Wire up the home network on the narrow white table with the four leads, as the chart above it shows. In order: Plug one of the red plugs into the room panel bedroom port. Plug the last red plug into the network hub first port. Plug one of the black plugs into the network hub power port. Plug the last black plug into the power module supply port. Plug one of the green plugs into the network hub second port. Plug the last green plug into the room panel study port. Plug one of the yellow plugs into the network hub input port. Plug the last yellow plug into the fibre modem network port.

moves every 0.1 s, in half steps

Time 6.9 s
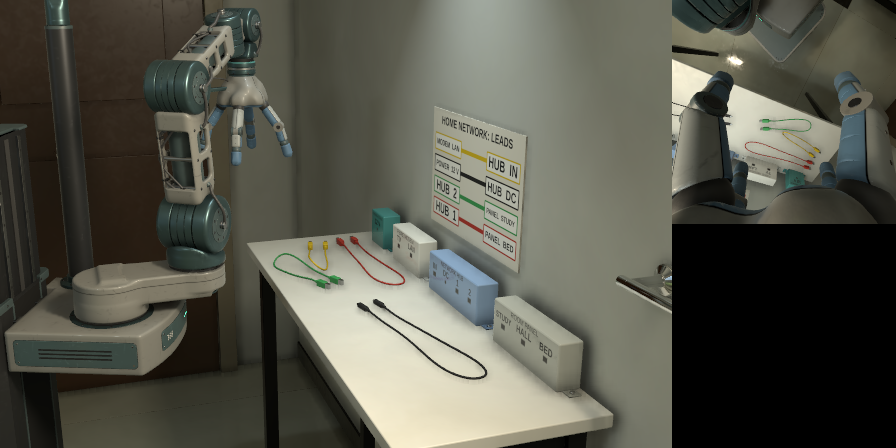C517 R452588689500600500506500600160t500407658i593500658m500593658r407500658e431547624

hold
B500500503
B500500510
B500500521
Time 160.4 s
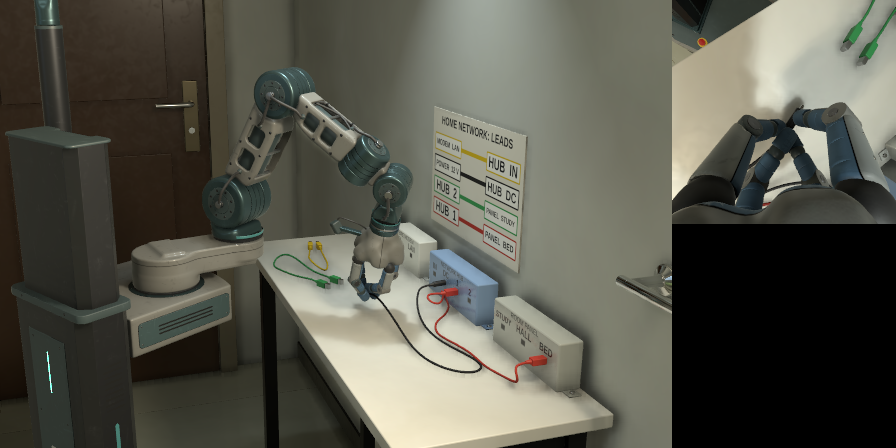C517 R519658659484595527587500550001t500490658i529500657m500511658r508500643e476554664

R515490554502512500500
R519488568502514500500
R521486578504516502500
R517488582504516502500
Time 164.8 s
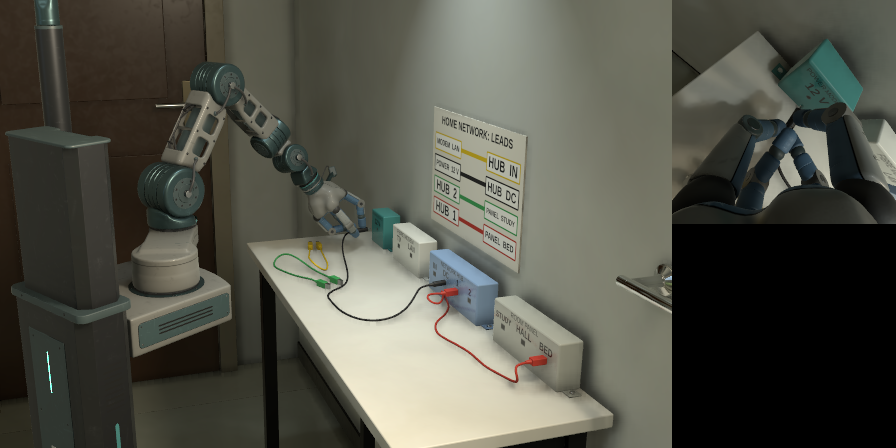C517 R511658772560578520531500405001t500490658i529500657m500511658r508500642e433557726

R500500498500502500500
hold
hold
R506500504500504500500
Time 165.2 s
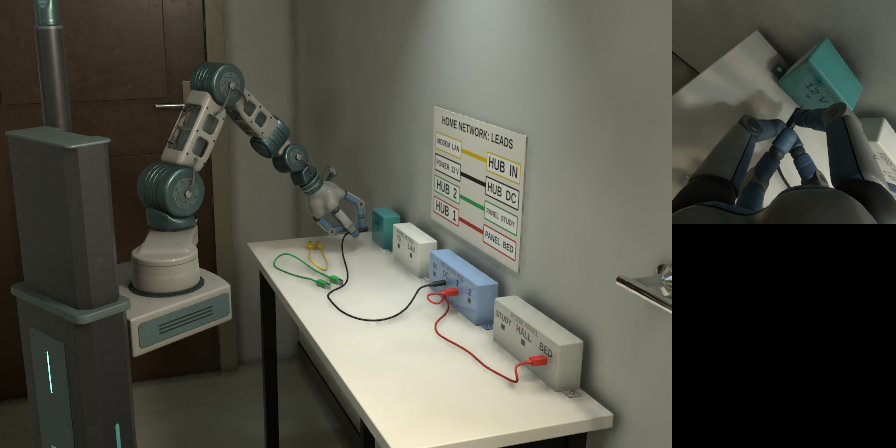C517 R511658772560578519531500405001t500490658i529500657m500511658r508500642e433557726

R514500508500506500500
R516502510502508500500
R514502508502506500500
R512500506500504498500
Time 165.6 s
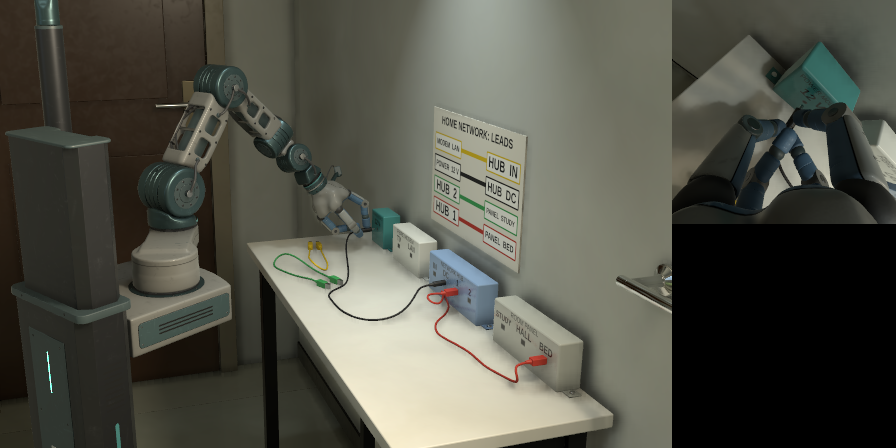C517 R514658773561578517526501403001t500490658i529500657m500511658r508500642e435558729

R510500504
R510500502
R510500502
R510498504t500500499i501500501m500498500
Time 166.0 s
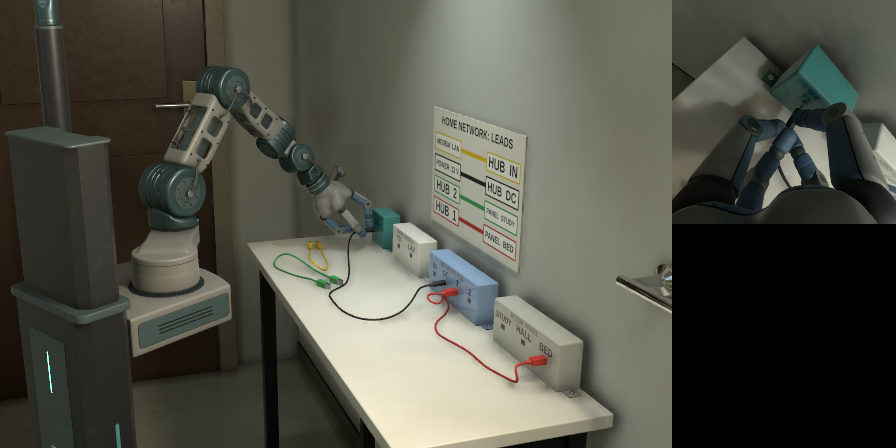C517 R516658774561577516525500403001t500490658i529500657m500511658r508500642e436559730

R510498504i503500501m500497499
Ri504500501m500496498
Rt500502499i502500500m500495497
R504500500t500504500m500494497
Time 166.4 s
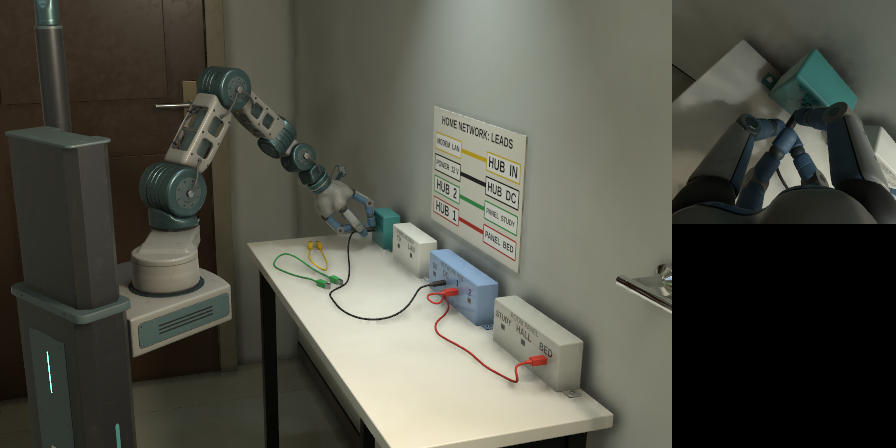C517 R517658775561577516525500403002t500489657i532500658m500511658r508500642e437560730

Rt500505500i499500500m500493496r498500502
Rt500509497m500489493r497500503
Rt500512494m500486491
Rt500514491m500484490r496500504
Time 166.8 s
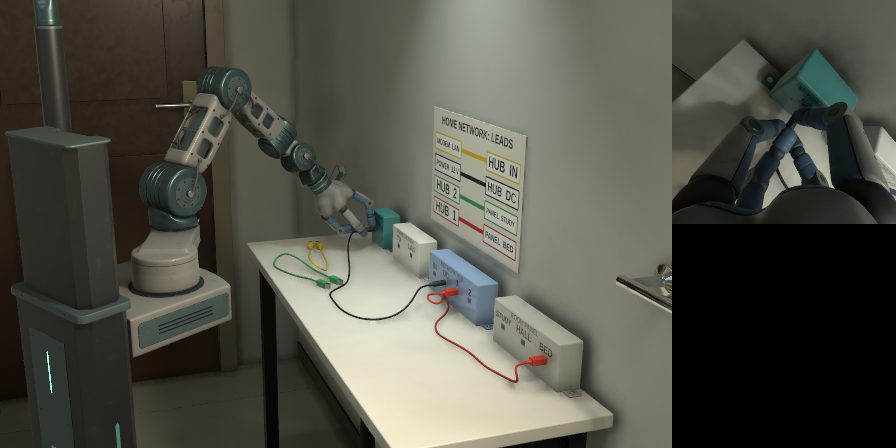C517 R517658775561577516525500403001t500491658i531500658m500510657r508500642e437560730

Rt500516488m500481488r495500505
Rt500517485i499500499m500478486r494500505
Rt500517485i498500499r492500507
hold
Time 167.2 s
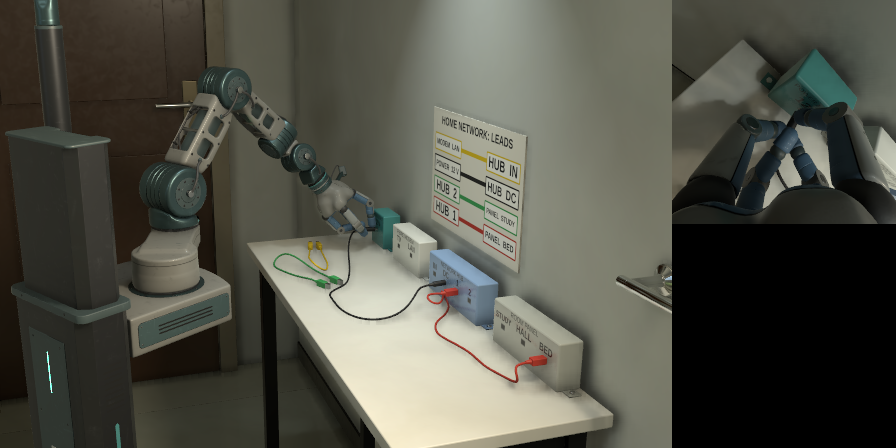C517 R517658774561577516525500403000t500492655i531500658m500510657r510500641e437560730

hold
hold
hold
R504498500500494500500
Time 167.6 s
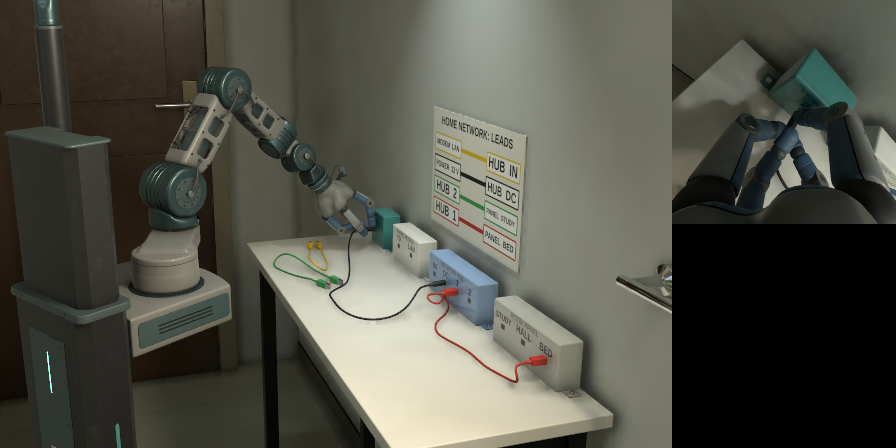C517 R517658774562577516525500403000t500492654i531500657m500509657r511500640e437560730

R506496498500490500500
R510496500502492500500
R516496504502494500500
R522496506
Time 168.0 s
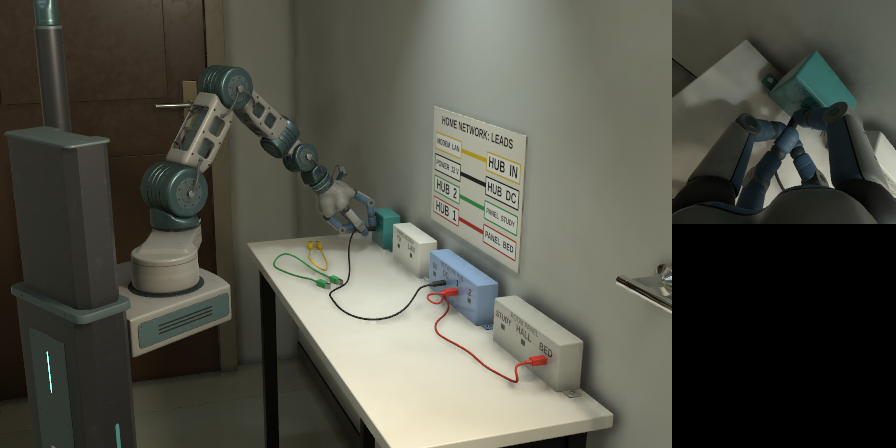C517 R518658774560578519530500405000t500493654i531500657m500509657r511500640e438559728

R526496510
R530494512i500500501m500493497r493500506
R536494513m500490494r488500508
R540492513502500496500m500486492r484500511
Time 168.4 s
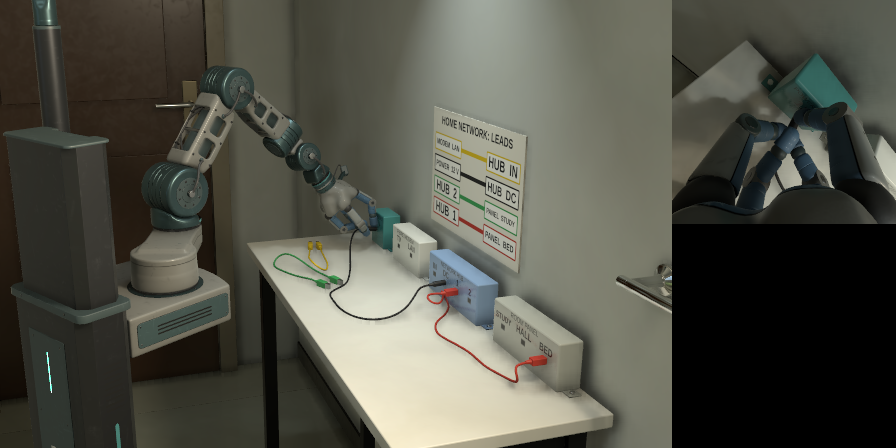C517 R518658775559579519531500405000t500495652i531500658m500512658r512500639e440559728

R544492511i499500500m500479487r481500513
Rr488500510
R542492507i502500501r493500507
R536494505i501500500r496500505
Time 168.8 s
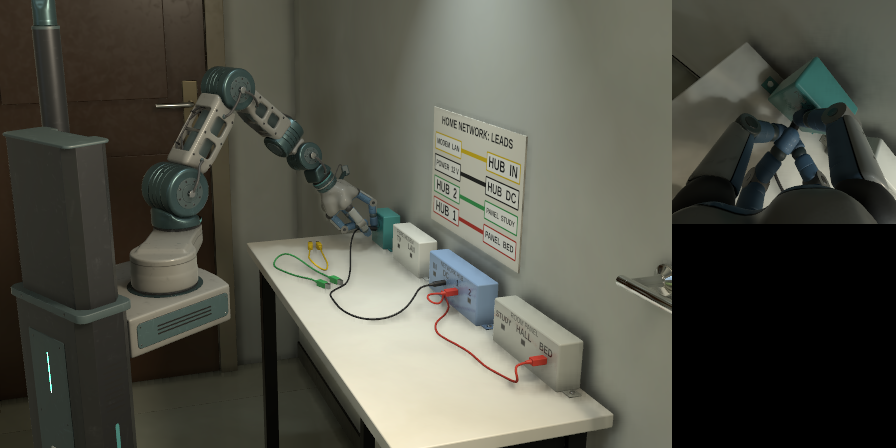C517 R519658775559579519531499405000t500496651i529500657m500513658r512500638e440560729

R528494502i503500500
R516496498i504500501
R506498494i504500501
R500498492i504500502
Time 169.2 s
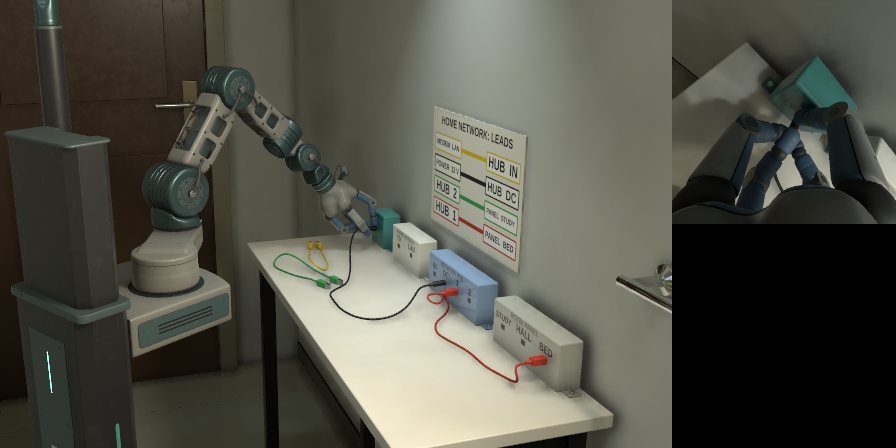C517 R519658775560578520531500405000t500496651i531500657m500513658r512500638e439559728

R496496494
R496496494
R498496496
R500496498i496500498r494500506
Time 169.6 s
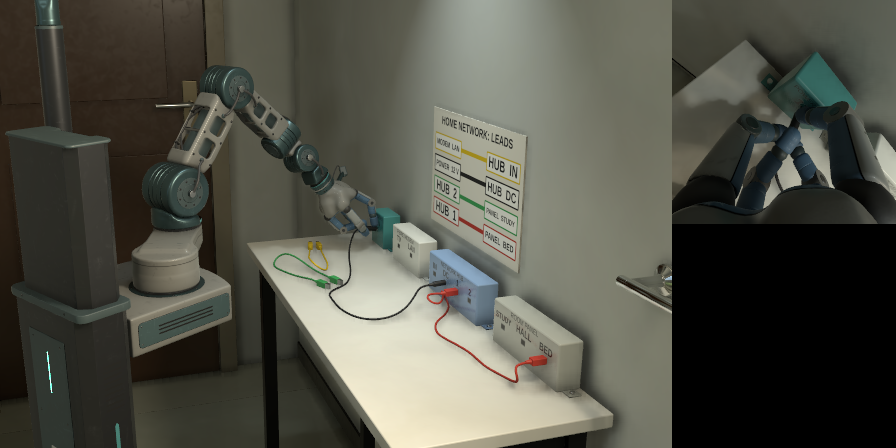C517 R518658774560577519530500405000t500497651i535500659m500509656r514500637e438559728

Ri492500497
Ri489500496m500482489
Rt500484509i487500496m500504500
Rt500459514i487500495m500506500
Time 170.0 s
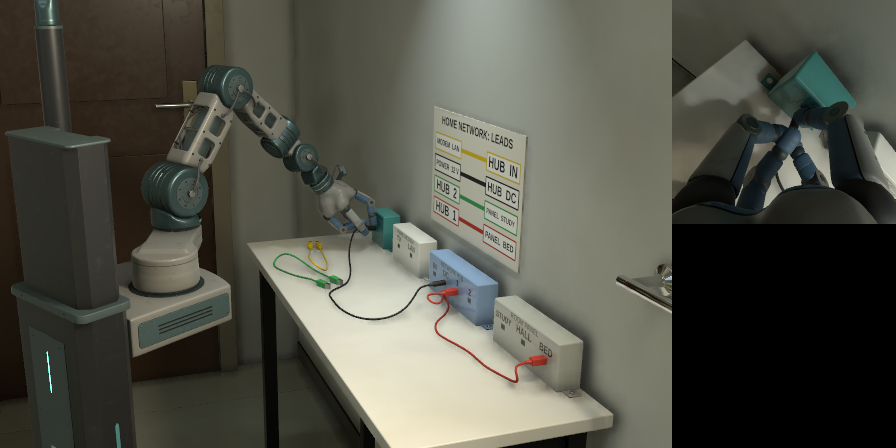C517 R518658774560577519530500405000t500496651i531500657m500509656r514500637e438559728

R502500500t500456514i486500495m500507499r492500507
Ri489500496r487500510
Rt500501499i496500499m500496497r485500511
Rt500519496i506500503m500495499r496500503
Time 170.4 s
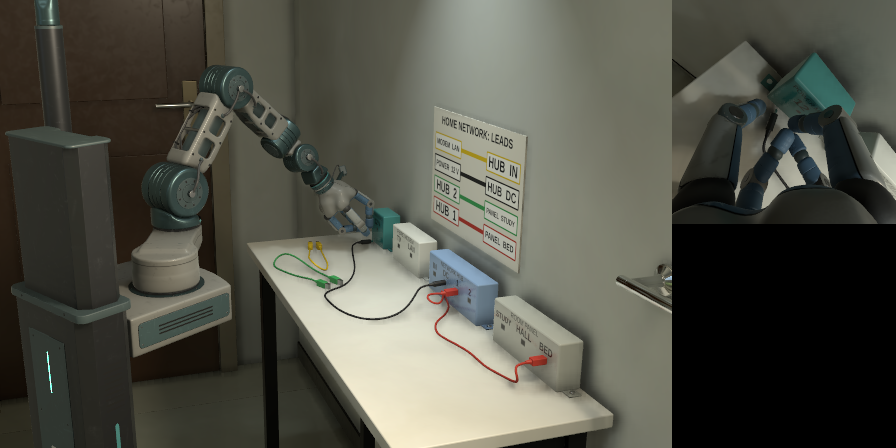C517 R518658774561577519531500405041t500455665i520500654m500516655r502500647e438559728

Rt500526495i509500504m500495502r504500498
Rt500521495i509500503m500496501r507500495
Rt500514496m500497501
Rt500508498
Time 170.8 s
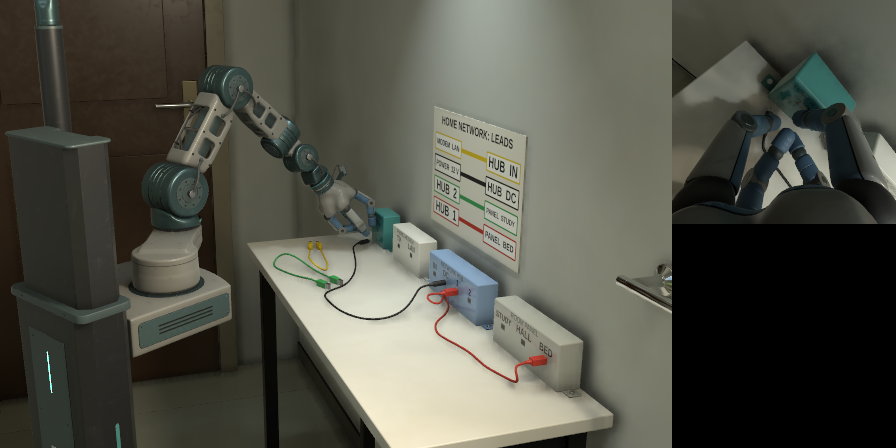C517 R518658774560577519531500405010t500483659i529500657m500513657r506500644e438559728

Rt500505499
hold
hold
Rt500495499i492500500m500506500
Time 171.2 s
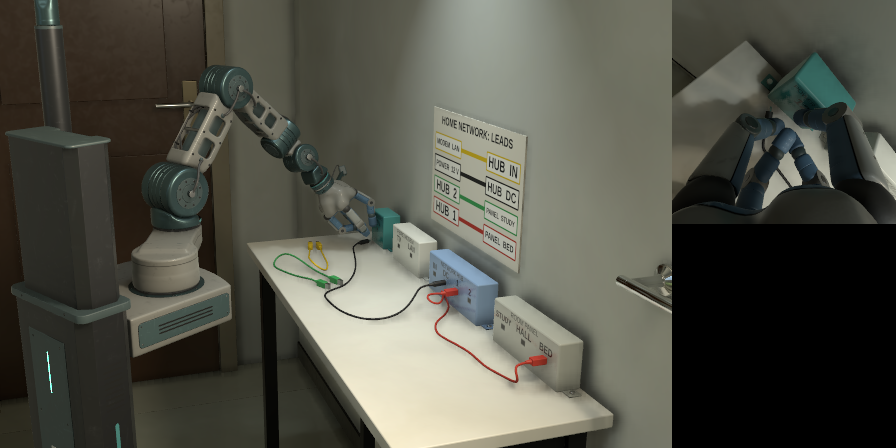C517 R518658774560577519531500405005t500488658i530500657m500512658r507500643e438559728

hold
Rt500495500
hold
hold
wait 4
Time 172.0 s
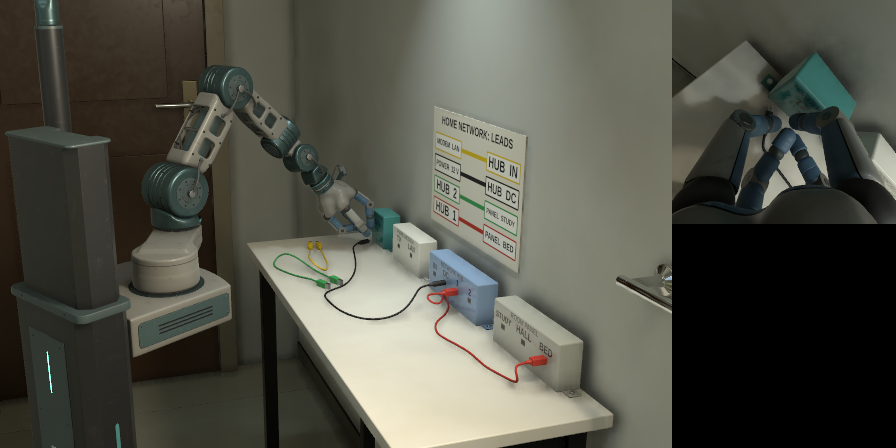C517 R518658774560577519531500405016t500482658i522500657m500518658r507500643e438559728

R500502502500490500500
R498504504500478502500
R500506504500470502500
R500508506500466502500
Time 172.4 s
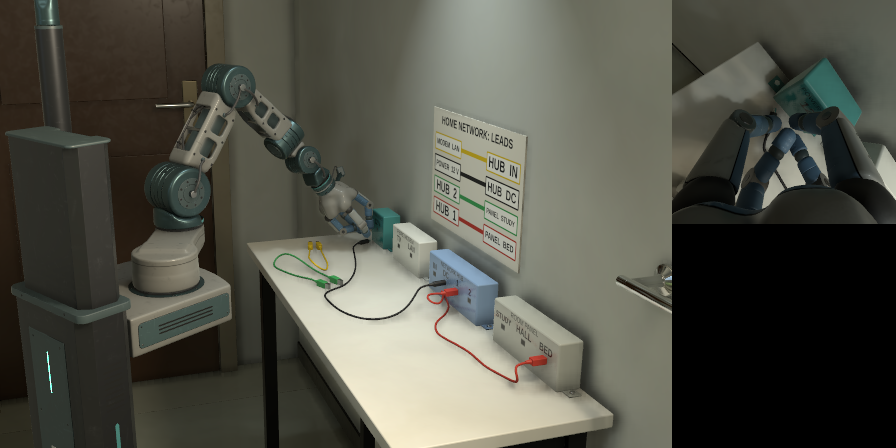C517 R517659775557578527543500410016t500482658i522500657m500518658r507500643e440558725

R500508506500464502500
R500510506498464502500
R500510506500466502500
R500510506500470502500
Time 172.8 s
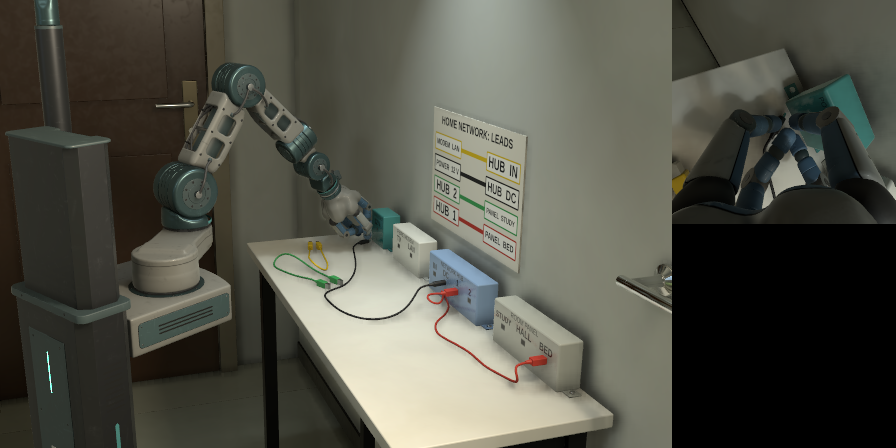C517 R517660777548579539563500422016t500482658i522500657m500518658r507500643e447557721

R502514504500482502500
R500520502
R500518504500498500500
R502514502
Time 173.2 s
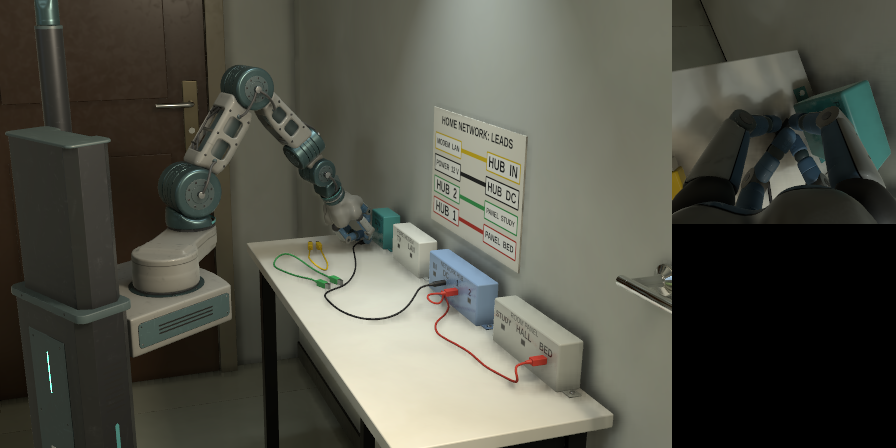C517 R517664778543579544571500430016t500482658i522500657m500518658r507500643e451558721

hold
hold
hold
Rt500506500m500496500
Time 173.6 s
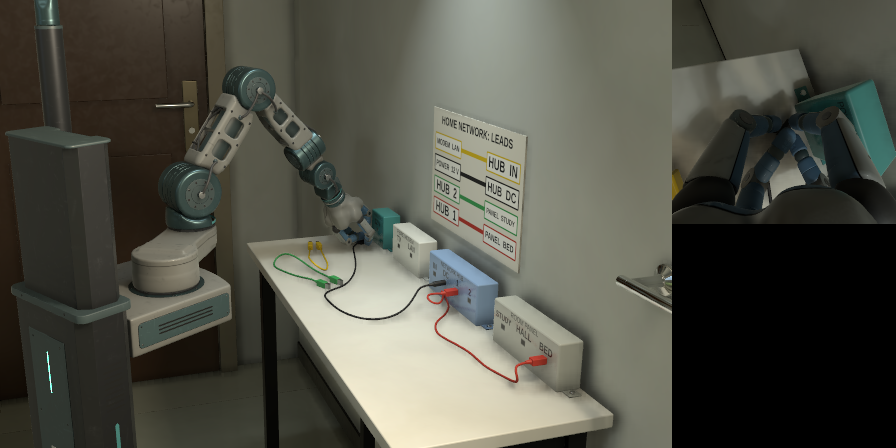C517 R517665778543579544571500430016t500482658i522500657m500518658r507500643e452559721

hold
Rt500506500m500496500
Rm500496500
Rt500503499m500496500
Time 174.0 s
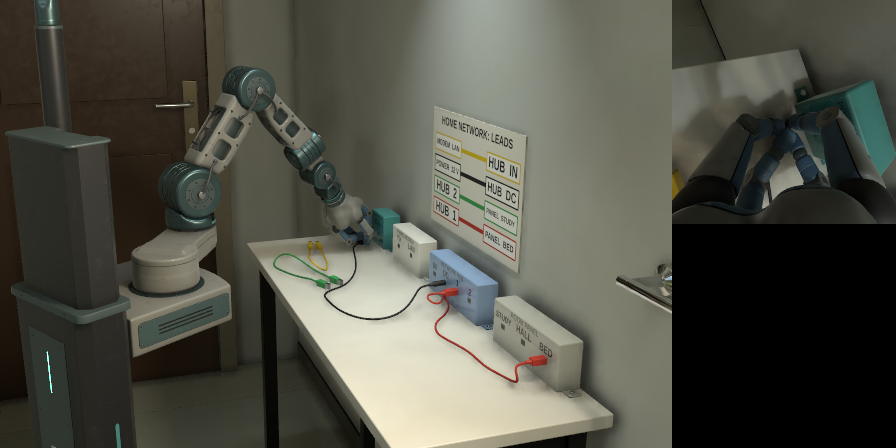C517 R517665778543579544571500430007t500488658i522500657m500515658r507500643e452559721

Rt500503498
Rm500495499
R500502500t500503497m500494498
Rm500492497
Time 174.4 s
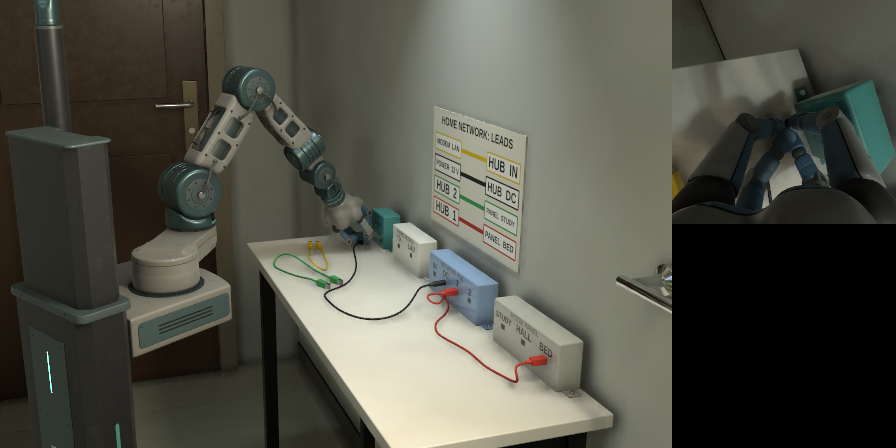C517 R517665778543579544571500430006t500488657i522500657m500513659r507500643e452559721

Rm500492496
hold
Rt500504499m500494497
Rt500504500m500495497
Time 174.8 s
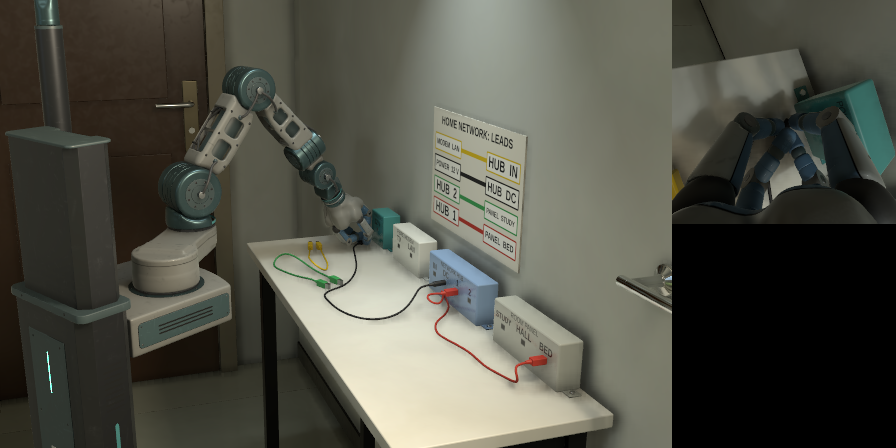C517 R517665778543579544571500430005t500488657i522500657m500512658r507500643e452559721

R494500498500498502500t500505500m500496497
R490498496498494502500t500505500m500496498
R482498494496486504500t500505499m500495497
R474498492494480506500
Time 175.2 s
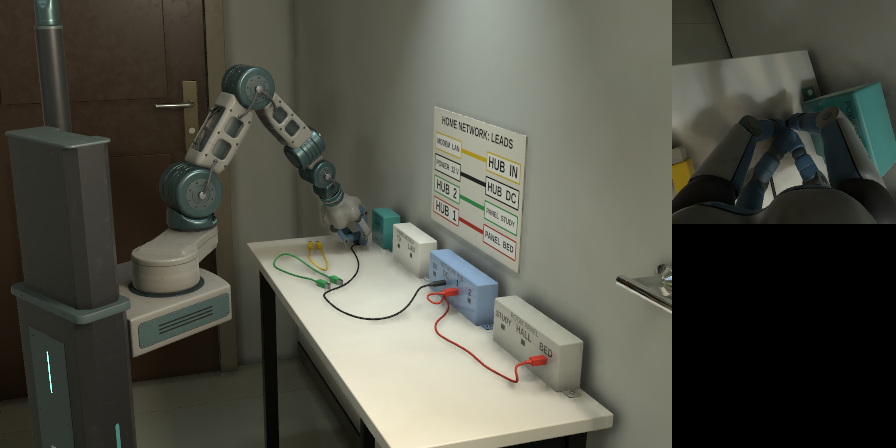C517 R514665777538581545576500435005t500490659i522500657m500513658r507500643e452558720

R472498490492476506500
R474500492492476506500
R478502494494480506500
R484502494496486504500e498502496
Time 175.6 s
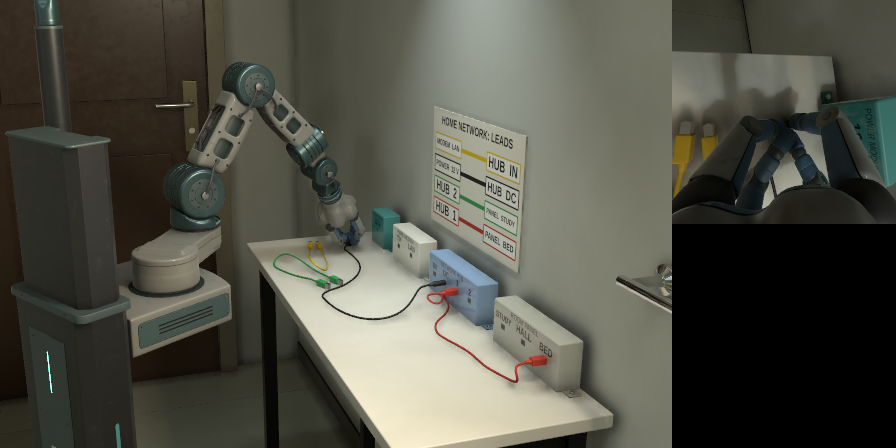C517 R509665775528584546585500448003t500490659i522500657m500513658r507500643e452556717

R490504496498492502500
R496504500
hold
Rt500495500m500498500
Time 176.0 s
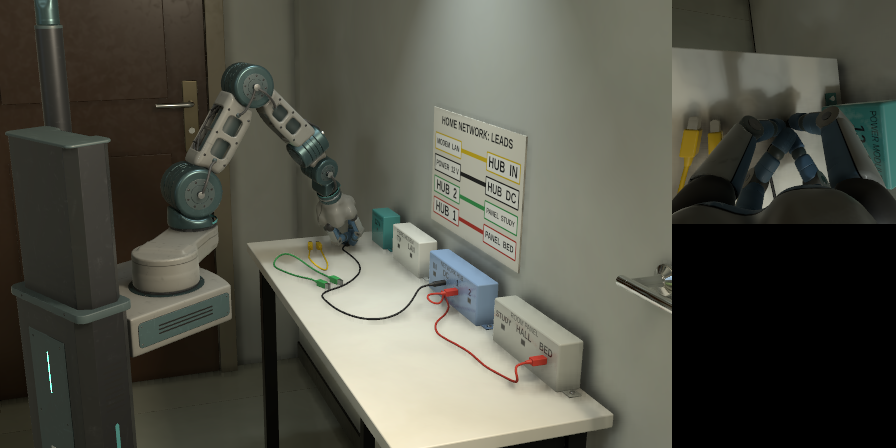C517 R508665775527584546587500450003t500490659i522500657m500512657r507500643e452556717

Ri504500500m500504500
Rt500495500
Rt500495499
Rt500495499i504500499m500504500
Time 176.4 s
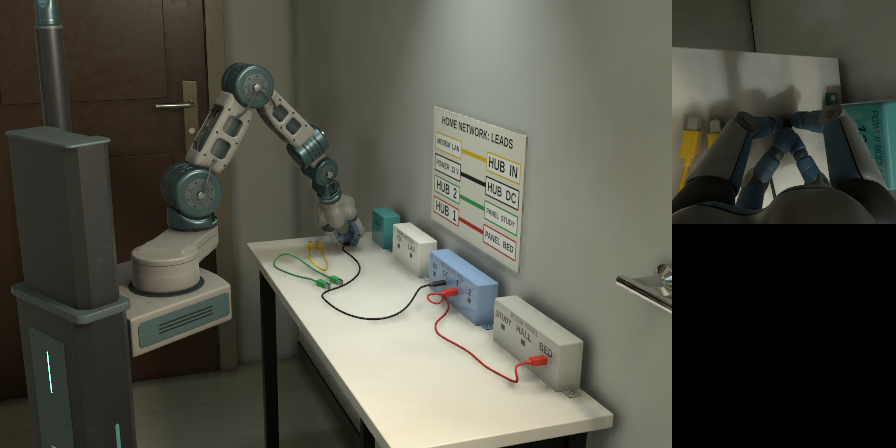C517 R508665775526585546587500450012t500484658i526500657m500516657r507500643e452557717

Rt500494499i504500499m500502500
Rt500492501i504500499
Rt500497502i505500500
Rt500501502i506500501m500500501
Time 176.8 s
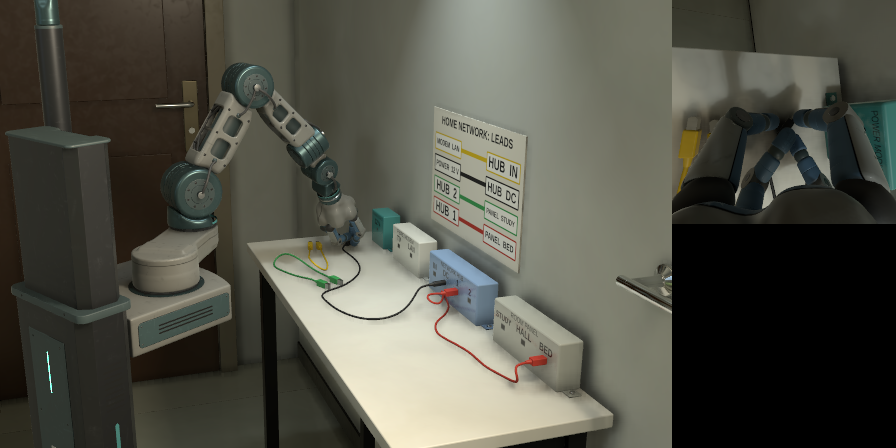C517 R508665775527585546587500450020t500478658i531500656m500517657r507500643e452557717

R500500500t500505501i507500501
Rt500505501i507500501m500499500
Rt500505501
Rt500504500
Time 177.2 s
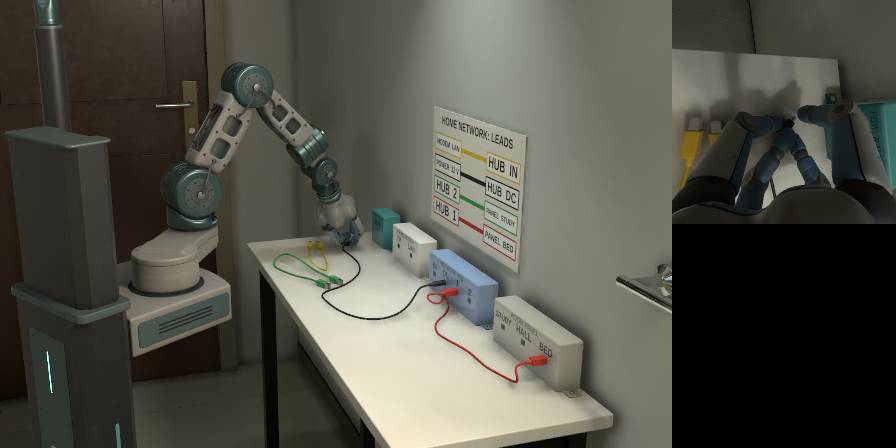C517 R508665775526584547587500450014t500484660i538500657m500517658r507500643e452556717

Rt500502499i502500500
R502502498498500500500t500499498
R502494498492500504500t500496498
R500484498488500508500t500493498
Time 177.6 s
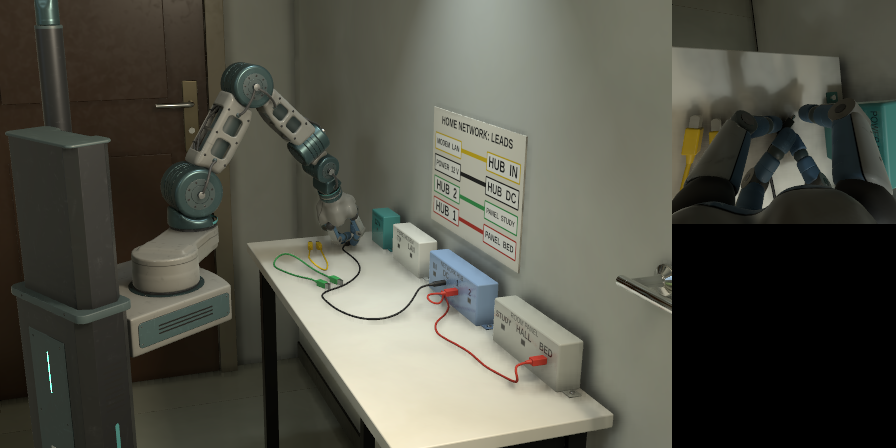C517 R508664775525587543587500450015t500483658i539500657m500517658r507500643e451556717

R498478494480500510500t500496499m500501500
R498478490474500514500t500500501
R498484488470502518500t500502501
R500490484468502518500t500502500
